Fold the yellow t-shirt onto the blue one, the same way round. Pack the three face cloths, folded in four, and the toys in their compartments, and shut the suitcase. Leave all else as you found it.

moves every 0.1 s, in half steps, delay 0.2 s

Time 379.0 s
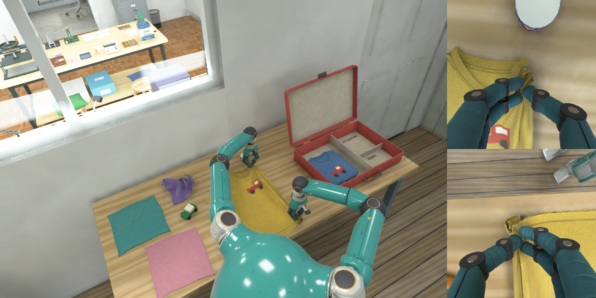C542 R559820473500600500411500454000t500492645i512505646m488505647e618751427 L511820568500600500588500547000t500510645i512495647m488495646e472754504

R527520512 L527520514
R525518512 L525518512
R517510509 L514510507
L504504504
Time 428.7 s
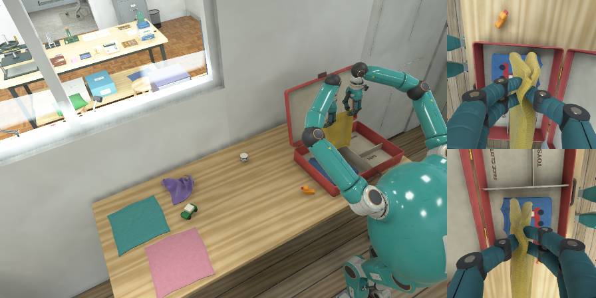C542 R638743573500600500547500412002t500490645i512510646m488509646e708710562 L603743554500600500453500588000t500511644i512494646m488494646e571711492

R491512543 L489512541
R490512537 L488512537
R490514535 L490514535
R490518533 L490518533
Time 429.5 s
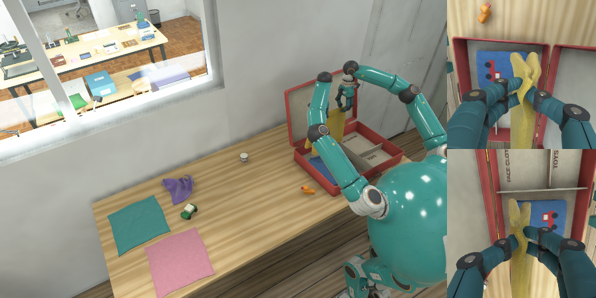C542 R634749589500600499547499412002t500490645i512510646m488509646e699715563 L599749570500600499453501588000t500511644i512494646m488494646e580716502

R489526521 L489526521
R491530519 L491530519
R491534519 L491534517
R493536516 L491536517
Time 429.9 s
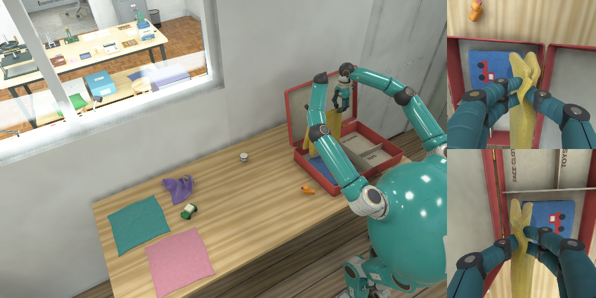C542 R631754594500600500547500412002t500490645i512510646m488509646e696718563 L596754575500600500453500588000t500511644i512494646m488494646e582719506

R493536512 L493536514502500500500
R496522506 L497522508
R498506502 L498506502
R500500500 L500500498
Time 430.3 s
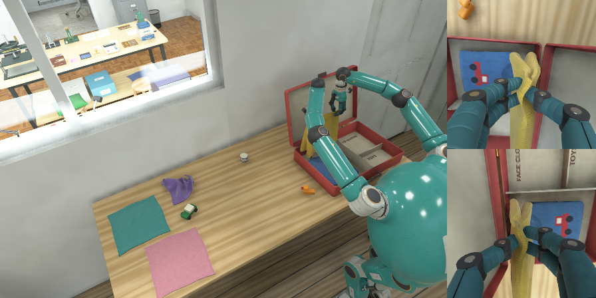C542 R630762597500600500547500412002t500490645i512510646m488509646e694722565 L594762578500600500453500588000t500511644i512494646m488494646e581723508

hold
hold
hold
hold
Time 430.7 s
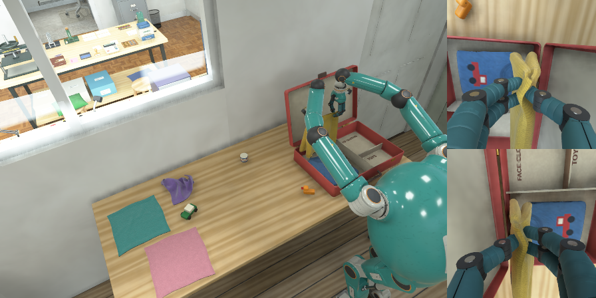C542 R629763597500600500547500412002t500490645i512510646m488509646e694723565 L594763579500600500453500588000t500511644i512494646m488494646e581724508

hold
hold
hold
hold
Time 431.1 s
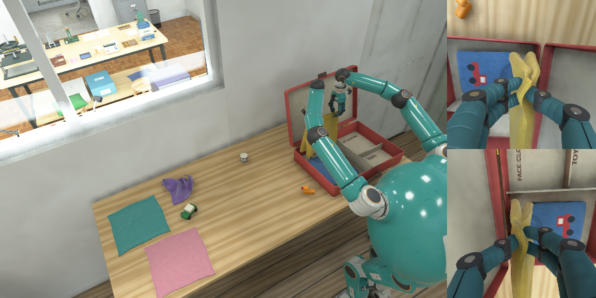C542 R629763597500600500547500412002t500490645i512510646m488509646e694723565 L594763579500600500453500588000t500511644i512494646m488494646e581724508

hold
hold
hold
hold
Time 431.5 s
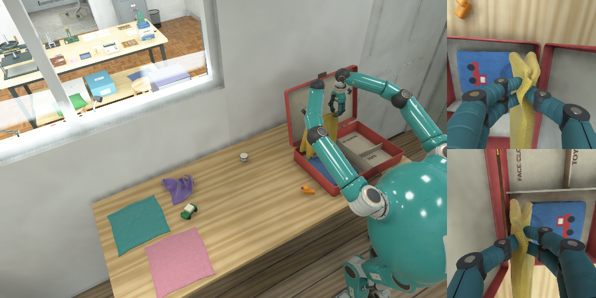C542 R629763597500600500547500412002t500490645i512510646m488509646e694723565 L594763579500600500453500588000t500511644i512494646m488494646e581724508

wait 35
R500516498 L500516498
R502530496 L502532496
R504536496 L502536496498502500500
R504532494 L504532494
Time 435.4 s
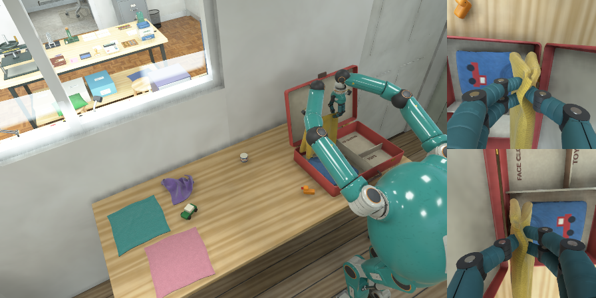C542 R629765597500600500547500412002t500490645i512510646m488509646e695723566 L594765578500600500453500588000t500511644i512494646m488494646e580724507

R503532492 L505532490
R505528490 L505530488
R507528486 L507528484
R509528481498500502500 L511526481
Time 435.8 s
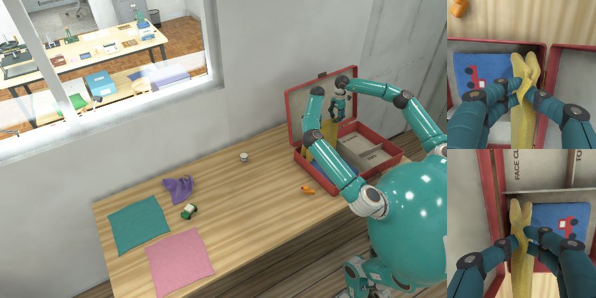C542 R630773595500600500547500412002t500490645i512510646m488509646e699726568 L595773577500600500453500589000t500511644i512494646m488494646e576727506

R513526477 L513524479
R512524475 L513524477
R512524475 L512524473
R512524475e520496503 L512524473
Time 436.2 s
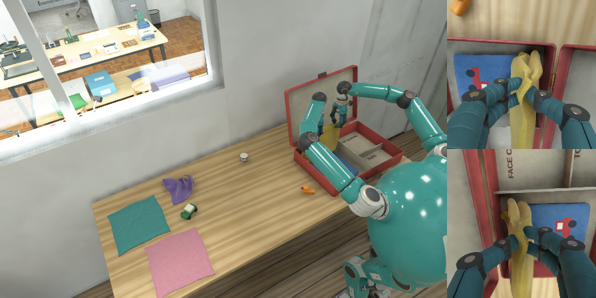C542 R633779591499600500547500412002t500490645i512510646m488509646e704728570 L597778572500600500453500588000t500511644i512494646m488494646e571729504

R514524475e518496503 L514524475500500498500
R512522475e516504505 L514522475
R512524475 L512524475
R513524477 L511526477
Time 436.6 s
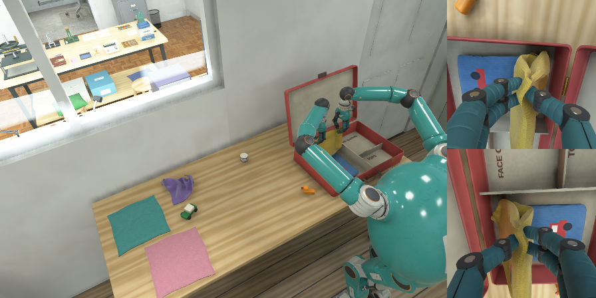C542 R636785585500600500547500412002t500490645i512510646m488509646e710729572 L601784566500600500453500588000t500511644i512494646m488494646e566730500

R513526479 L511524477
R511526477 L513524477e491498491
R511524477 L513524479
R513524477 L513522477
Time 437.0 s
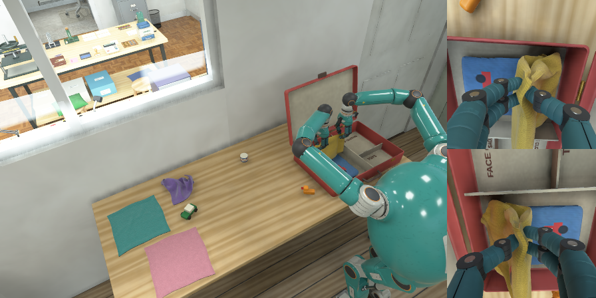C542 R638789580499600500547500412002t500490645i512510646m488509646e713730573 L603789561500600500453500588000t500511644i512494646m488494646e564731499

R513524477 L511524477
R511524477 L511524477
R511524477 L513524477
R513524477 L513524477
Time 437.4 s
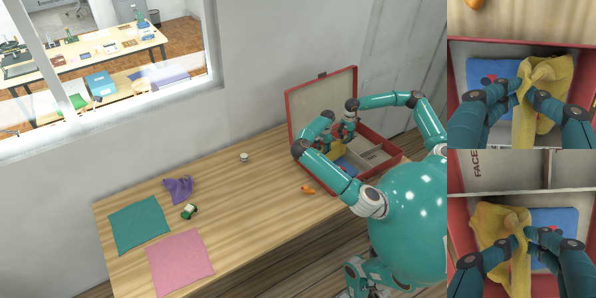C542 R641795574499600500547500412002t500490645i512510646m488509646e716732573 L606795556500600500453500588000t500511644i512494646m488494646e561732496

R513524477 L513524477
R513524477 L512522475
R512524475 L512522475
R512522475 L513524477
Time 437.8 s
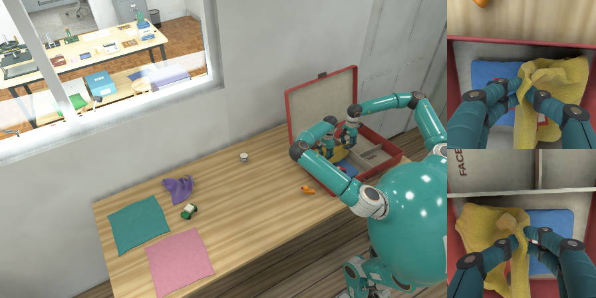C542 R644800570499600500547500412002t500490645i512510646m488509646e718733574 L609800551500600500453500588000t500511644i512494646m488494646e560733496

R513522477 L513524477
R513522477 L512522475
R512522475 L512522475
R512522475 L512522475
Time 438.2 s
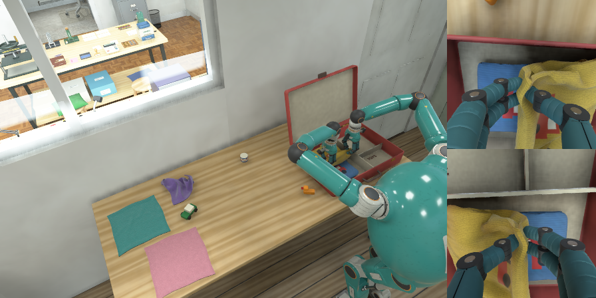C542 R647805564499600500547500412002t500490645i512510646m488509646e720734574 L611805546500600500453500588000t500511644i512494646m488494646e559734495

R512522475e504500500 L512520475
R512522475 L512520475
R512522475 L512522475
R512522475 L514522475e500500502
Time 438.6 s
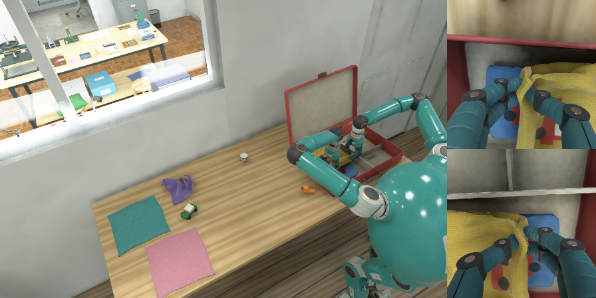C542 R649810559500600499547500412002t500490645i512510646m488509646e721735575 L614810540500600500453500588000t500511644i512494646m488494646e558736494

R512522475 L514522475
R512520475 L514520475
R514522475 L514522473
R513520477 L512518475
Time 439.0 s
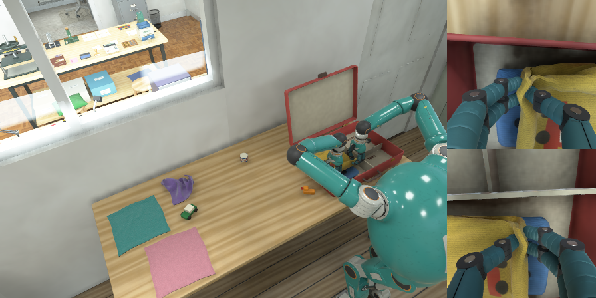C542 R652815553499600500547500412002t500490645i512510646m488509646e722737575 L617815535500600500453500588000t500511644i512494646m488494646e558737495

R507512486 L507510486
R502504494
L500502500
hold
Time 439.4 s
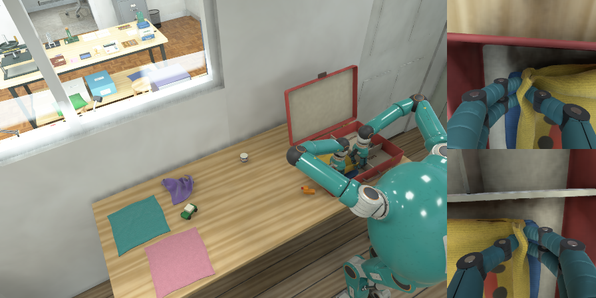C542 R654818549499600499547500412002t500490645i512510646m488509646e722738575 L619818530500600500453500588000t500511644i512494646m488494646e557738495

L500500500
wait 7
R504502496 L504504496
R509506491502500498500 L507508492
R511510491 L509510489
